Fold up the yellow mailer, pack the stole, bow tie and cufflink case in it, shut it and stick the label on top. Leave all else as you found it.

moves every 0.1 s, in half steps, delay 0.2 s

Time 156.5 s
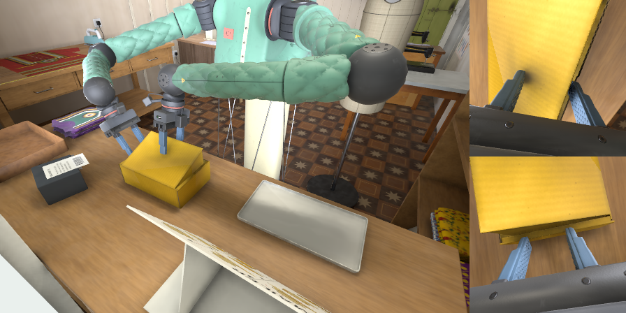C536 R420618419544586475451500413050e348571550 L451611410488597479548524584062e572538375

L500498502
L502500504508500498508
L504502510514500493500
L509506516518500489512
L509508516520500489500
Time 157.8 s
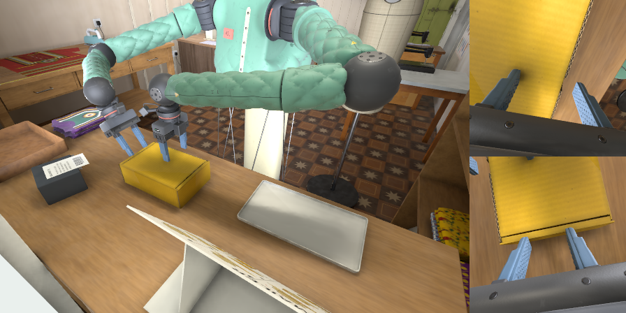C536 R420618419545586475451500413050e348571550 L453617414500600500549500587075e571542375

hold
hold
R490484508496502506493
R475454517491502514485
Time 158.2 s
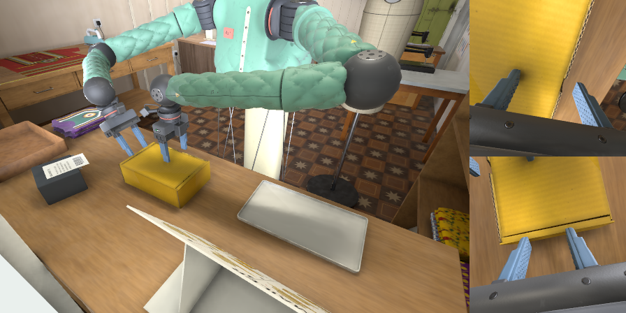C536 R420618419544586475451500413050e348570550 L453617414499600498549502587075e571541375

R463426524483502521500 L502502504
R457418528477502527494 L502498504
R455442526473506531500 L502490504
R455468518472510535500 L502480504
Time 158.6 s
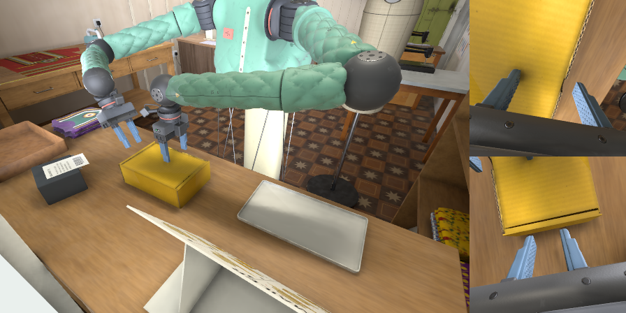C536 R416610422537587469451490414035e345566555 L453617414499600498549502587075e571541375

R452492506470518541500 L500470502
R448500492468524547500e497500512 L500464502
R445504482464528550500 L500464502
R445504476462528550500 L500466498
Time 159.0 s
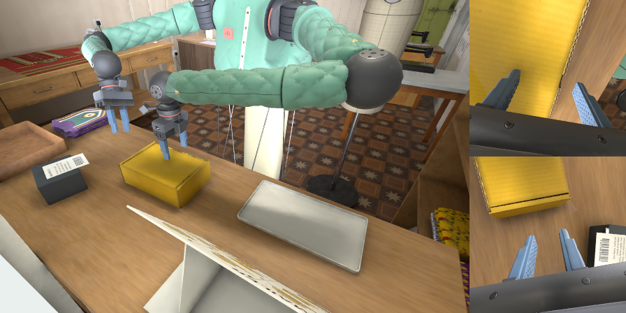C536 R406602425511586449451461422032e342560565 L453614414499600500549501587075e572539375

R445504472464528550500 L499470488
R445506468464528550500 L499474474
R449506468464528548500 L496476454e498490500
R457508472468524543500 L493476436e498488500
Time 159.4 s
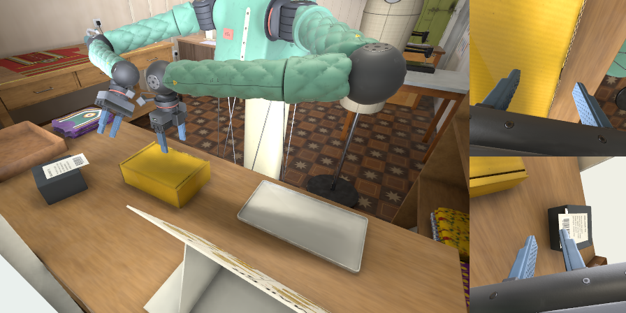C536 R394604421471567432458427446032e343565565 L453607413500600500549500587075e572537375

R473504481479516529500 L491476424e496492500
R488500493491508514500 L491480422e494496500
L493484428e492496498
Re502504492 L493488442
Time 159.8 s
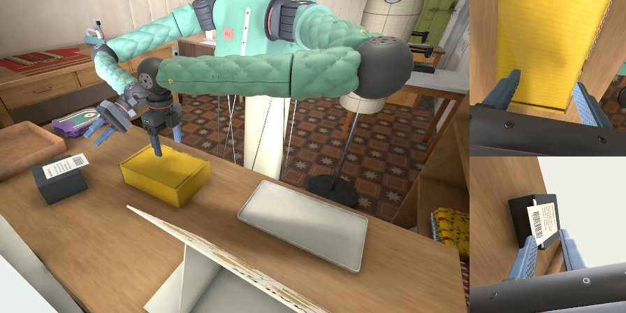C536 R385605415445540427475408469032e346574560 L451603400500600500549500587075e574534375

L497494470
hold
R500502504
hold
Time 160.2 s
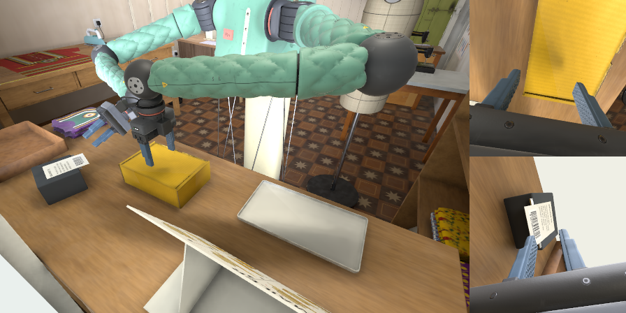C536 R385604414443537427477407470032e347574559 L449601388500600500549500587075e575532375

hold
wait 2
L498498504
hold
hold
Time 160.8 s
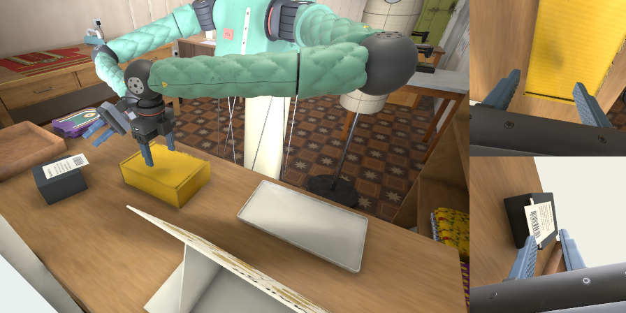C536 R385605414443538427477407470032e347574559 L450601388500600500549500587075e575532375

hold
R498514500490500506500
R496532496481500515500
R494544492475500519500
R492542490475500519500
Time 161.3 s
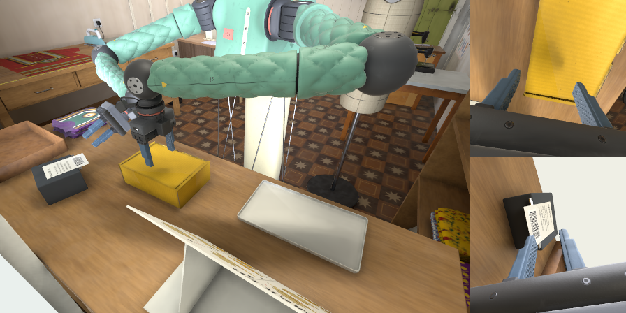C536 R384606414442535426478406472032e347575560 L449601388500600500549500587075e575532375

R490530490483500513500
R489516488490500506500e509514488
R485504483e505502482
R483502479498500500497e505500482
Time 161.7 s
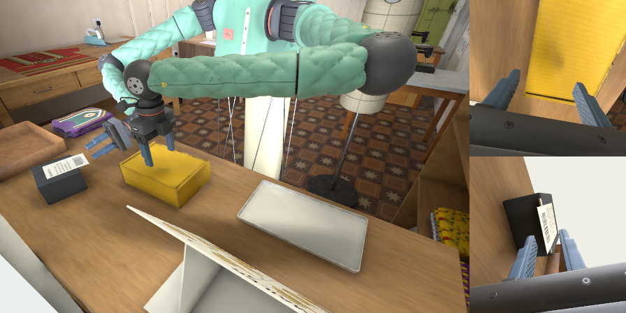C536 R383615412439516422490401487032e351585560 L449601388500600500549500587075e575532375

R483500483e505500484 L500496502
R487498489
R494498494
hold
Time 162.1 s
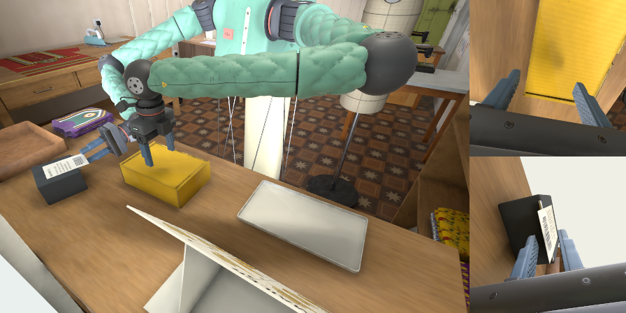C536 R379616407439514422491401489029e351585558 L449601388500600500549500587075e575532375

hold
R500498504500500500491
hold
hold
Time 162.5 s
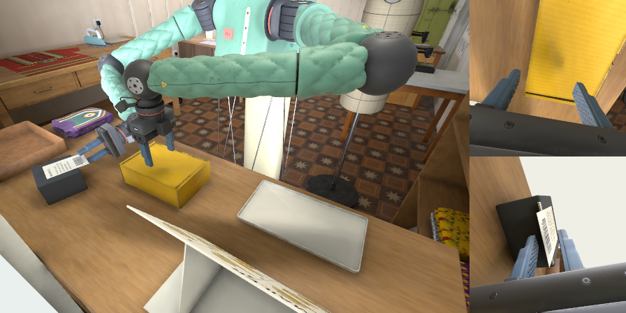C536 R379616406439514422491401489029e351585557 L449601388500600500549500587075e575532375

hold
R500496502500500500480
hold
hold
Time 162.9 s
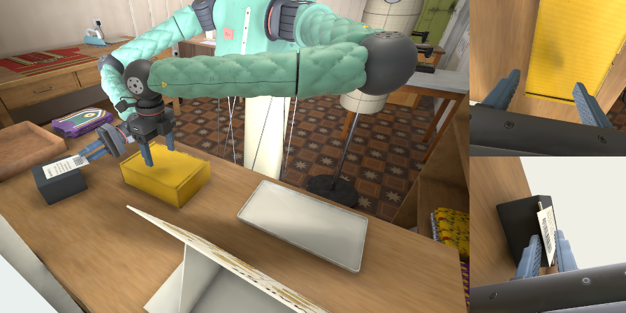C536 R379616406439514422491401489020e351585558 L449601388500600500549500587075e575532375

hold
hold
hold
R502484506
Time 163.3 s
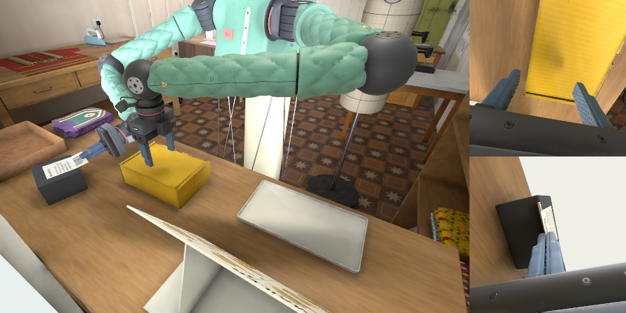C536 R378616406439514422491401490000e351585557 L449601388500600500549500587075e575532375

R504468508
R507452514
R509448516e492480498
R511452518e492480496
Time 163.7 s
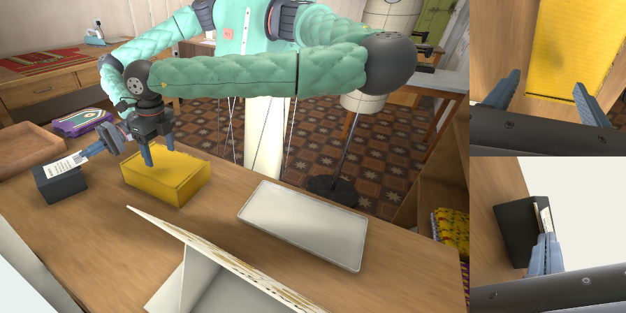C536 R379613407439514422491401489000e351584558 L449601388500600500549500587075e575532375

R513464517
R523476517500498500500
R537486514500496500500
R563494511500492500500
